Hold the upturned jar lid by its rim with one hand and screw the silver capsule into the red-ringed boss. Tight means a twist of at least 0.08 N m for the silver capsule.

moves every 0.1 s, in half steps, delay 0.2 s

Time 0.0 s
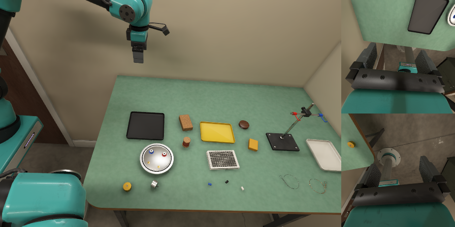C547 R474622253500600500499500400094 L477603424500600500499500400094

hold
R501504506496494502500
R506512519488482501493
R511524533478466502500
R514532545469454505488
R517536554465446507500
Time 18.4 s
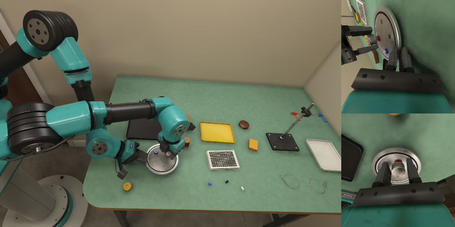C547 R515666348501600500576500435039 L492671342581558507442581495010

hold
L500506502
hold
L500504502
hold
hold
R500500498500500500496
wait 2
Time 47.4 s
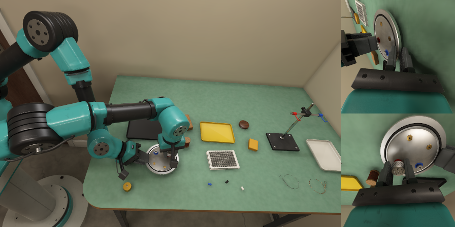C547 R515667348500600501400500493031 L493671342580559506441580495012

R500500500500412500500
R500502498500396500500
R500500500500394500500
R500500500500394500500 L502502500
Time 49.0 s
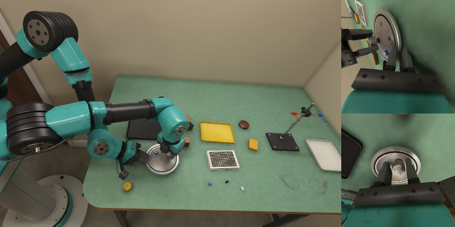C547 R515667348500600501591500459035 L493671342580559506441580495012

R500500500500394498500 L500504502
R502500500500394500500
R502500500500396500500
R500500500500396500500
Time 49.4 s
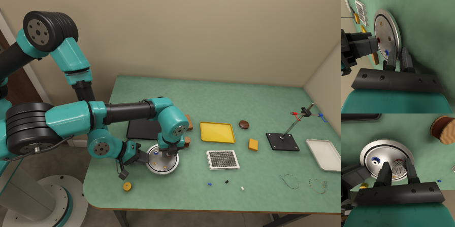C547 R515667348500600501593499536035 L493671342580559506441581495012

R500500500500396498500 L500502500
R500502500500396498500
R500500500500394500500
R500500500500414500500
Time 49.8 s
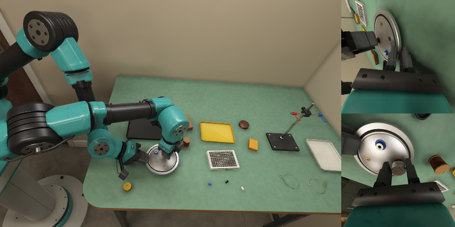C547 R515667348501600501540499592035 L493671342580559506441581495012

R500500500500458500500 L500504502
R500500500500488500500
hold
hold
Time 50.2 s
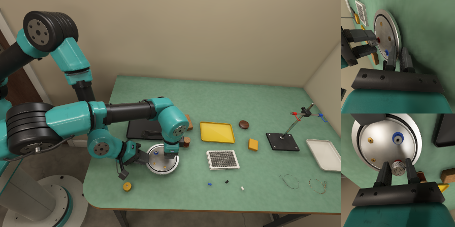C547 R515667348500600500492500600035 L493671342580559506441581495012

R500500500500544500492 L500502500
R500500500500588500500
R500500500500606500500
R500500500500608500496
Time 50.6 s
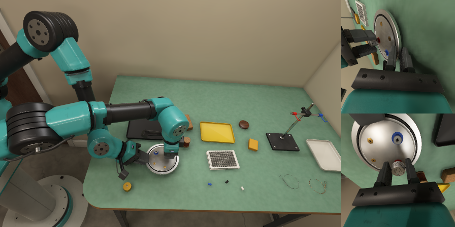C547 R515667348500600501513499599029 L493671342580559506441581496012

R500500500500606500500 L500504502
R500500498500604500500
R500500498500606500500
R500500498500606502500
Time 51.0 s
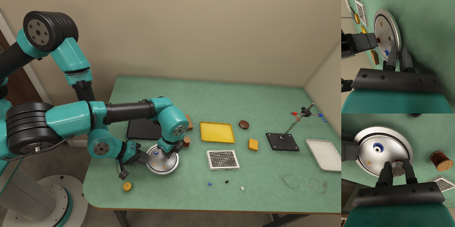C547 R515667348501600500580499560029 L493671342580559506441581496012

R500500498500604502500
R498500498500604500500 L502502500
R498500498500606500500
R498500498502606502500
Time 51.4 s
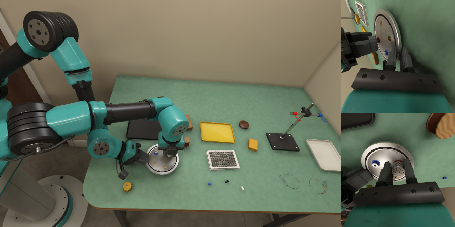C547 R516667348501600500599499486029 L493671342580559506441581496012

R498500500502606502500 L502502502
R498500500500606502500
R496500500500606502500
R496500500500606502500
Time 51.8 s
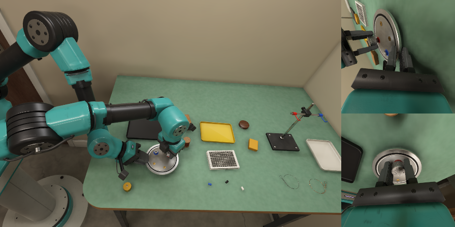C547 R516667348501600500559500419029 L493671341580559506441580496012

R498502500500606502500
R498502500502606502500
R498500502502604502500 L504504500
R498500502500604502500
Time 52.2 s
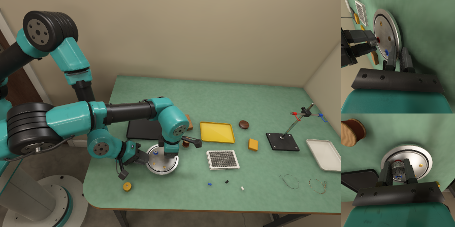C547 R516667348501600500484500401029 L493671341580560506441580495012

R498500502500606502500
R498500502500606500500 L502502502
R498500502500606500500
R498500502500604502500
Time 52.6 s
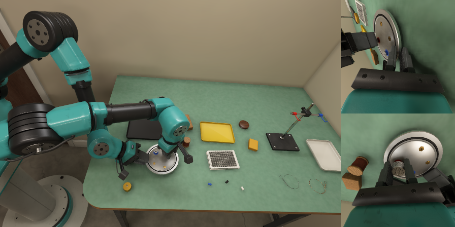C547 R515667348500600501419501442029 L493671341580559507441581495012

R498500500500600502510
R498500500500534500506
R500500500500452500500 L502504500
R502500500500404500500
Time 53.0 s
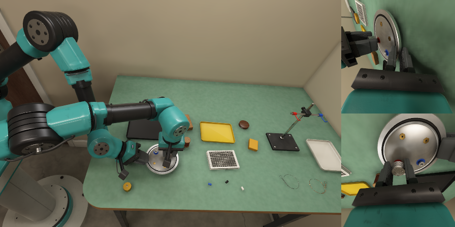C547 R515667348500600501400500509038 L493671342580559506441580495012

R500500500500394500500 L502502500
R500500500500396500500
R500500500500394500500
R500502500500396500500
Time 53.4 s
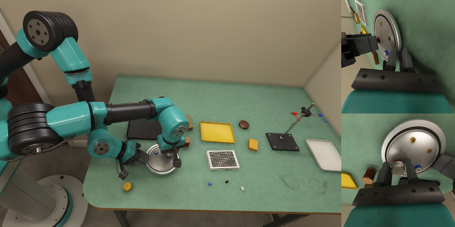C547 R515667348500600500417500444035 L493671342580559506441580495012

R500500500500394498500
R500500500500394498500 L502504500
R500500500500394500500
R500500500500394500500
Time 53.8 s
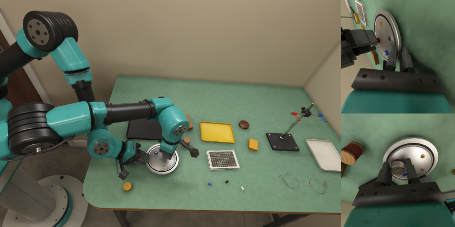C547 R515667348501600500481500402035 L493671342580559506441580495012

R500500500500394500500 L502502500
R502500500500394500500
R502500500500396500500
R500500500500396498500
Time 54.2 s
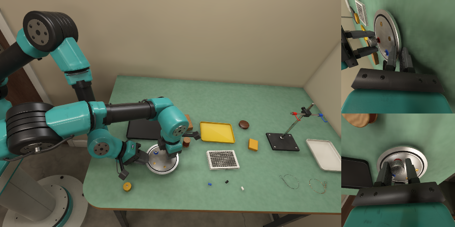C547 R515667348500600500557500418035 L493671342580559506441580495012

R500500500500394498500
R500500500500394500500
R500500500500394500500 L502504500
R500500500500396500500
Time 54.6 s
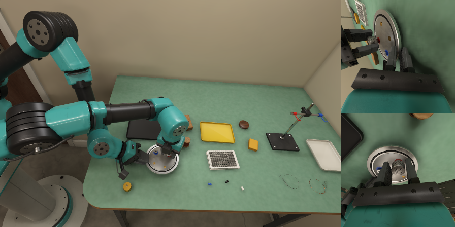C547 R515667348501600501598499483035 L493671342580559506441580495012

R500500500500396498500
R500500500500396498500 L502502500
R500500500500394500500
R500500500500394500500
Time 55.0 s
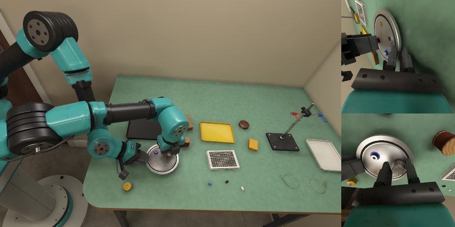C547 R515667348501600501582499557035 L493671342580559506441581495012

R500500500500396500500
R500500500500396498500
R500502500500420498500 L500504500
R502500500500464500500
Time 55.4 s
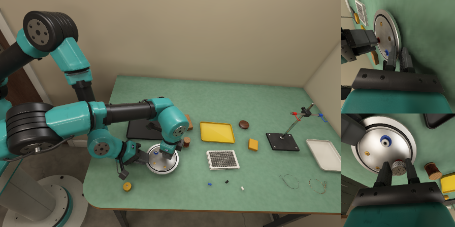C547 R515667348500600501517499599035 L493671342580559506441580495012

hold
R500500500 L500502500
hold
R500500500500502500492
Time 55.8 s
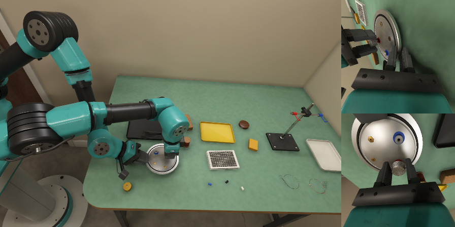C547 R515667348500600501491499600035 L493671342580559506441581495012

R500500500500528500500
R500500500500570500500 L500504500
R500500500500598500496
R500500498500604502500
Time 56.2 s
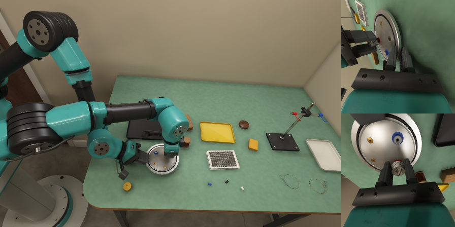C547 R515667348500600501506499600029 L493671342580559506441581495012

R500500498500606502500 L502502500
R500500498500604502500
R500500498500606502500
R498500498500606502500
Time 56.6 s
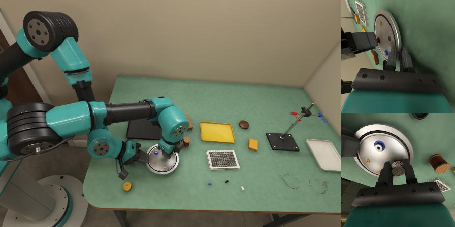C547 R515667348501600501575499566029 L493671342580559506441581496012

R498500500500606502500
R498500500500604502500
R498500500500604502500 L502502502
R498500500500606502500
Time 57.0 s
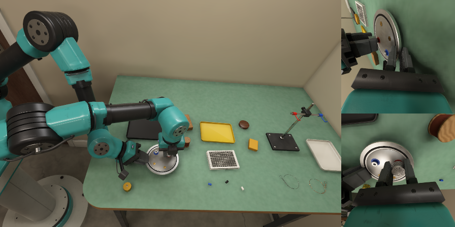C547 R516667348501600501600499493029 L493671341580559506441580496012

R498500500500604502500
R496500500500604502500
R496500500500606502500
R496500500500604502500
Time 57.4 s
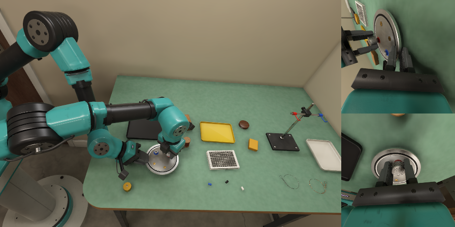C547 R516667348501600501565500424029 L493671341580559506441580496012

R498500500502606502500
R498500500502606502500
R498500500502604502500
R498500502502604502500
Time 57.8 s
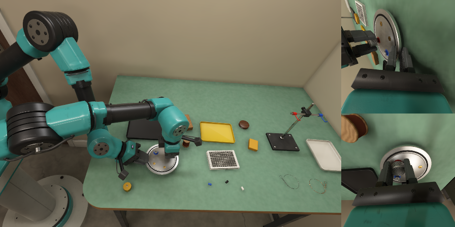C547 R516667348501600500492501400029 L493671341580559506441580496012

R498500502500608502500
R498500502500606502500
R498500502500604500500 L502504500
R498500500500604500500
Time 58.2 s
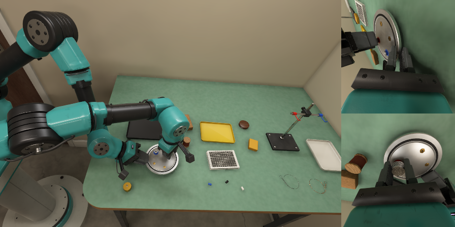C547 R516667348500600500423501436029 L493671342580559506441580495012

R498500500502606502500 L502502500
R498500500502566502510
R500500502500482500506
R500500502500420500500
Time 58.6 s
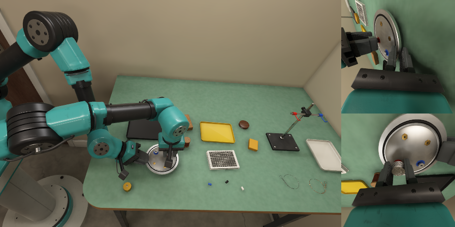C547 R515667348500600501400500506029 L493671342580559506441580495012

R500500500500396500500
R500500498500394500500
R500500500500396500500
R500502500500396498500
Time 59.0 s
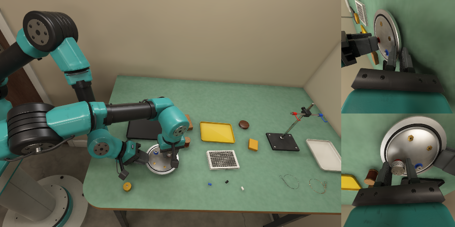C547 R515667348500600501413501451035 L493671342580559506441580495012

R500502500500394498500 L502504500
R500500500500394500500
R500498500500394500500 L502502500
R500500500500394500500
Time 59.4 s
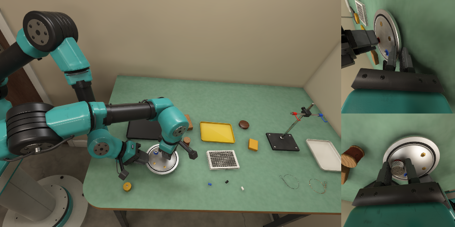C547 R515667348500600501473501404035 L493671342580559506441581495012

R500500500500394498500
R500500500500394498500
R500498500500394500500
R500500500500394500500
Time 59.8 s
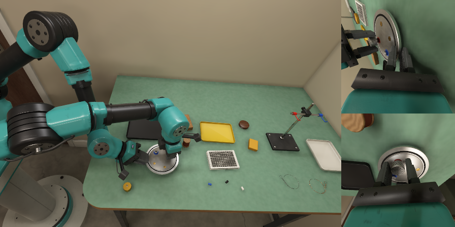C547 R515667348501600501549501413035 L493671342580559506441580495012

R500502500500394498500
R500500500500394498500
R502500500500396500500 L502504500
R500500500500396500500
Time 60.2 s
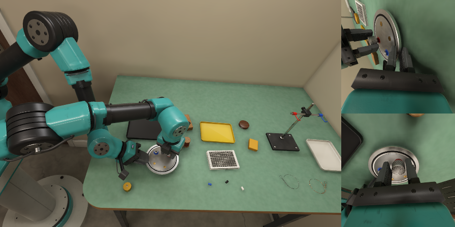C547 R515667348501600501597500474035 L493671342580559506441580495012

R500502500500396498500 L502502500
R500500500500394498500
R500500500500396500500
R500500500500394500500
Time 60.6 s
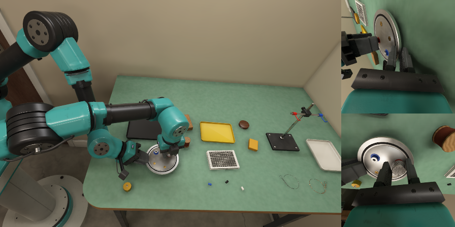C547 R515667348501600501587499550035 L493671342580559506441580495012

R502500500500396498500
R500500500500396498500
R500500500500408500500
R500500500500446500500
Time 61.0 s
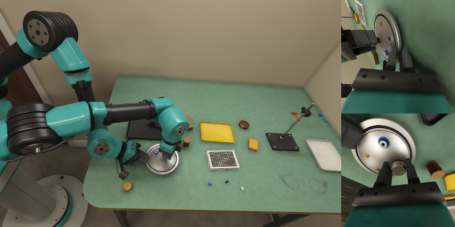C547 R515667348500600501525499597035 L493671342580559506441580495012

hold
R500500500500498500500
hold
hold
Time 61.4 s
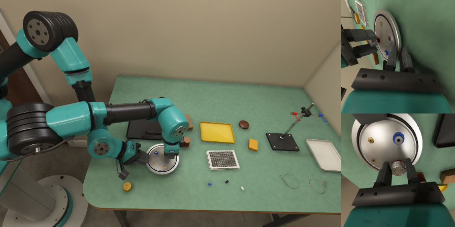C547 R515667348500600501492499600035 L493671342580559506441580495012

R500500500500544500492
R500500500500588500500
R500500500500606500500
R500500500500606500496
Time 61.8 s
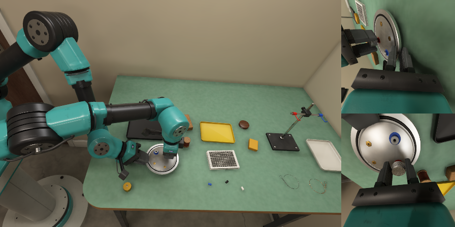C547 R515667348500600501523499597029 L493671342580559506441580495012

R500500498500604502500
R500500498500604502500
R500500498500606502500
R498500498500606502500 L500504502
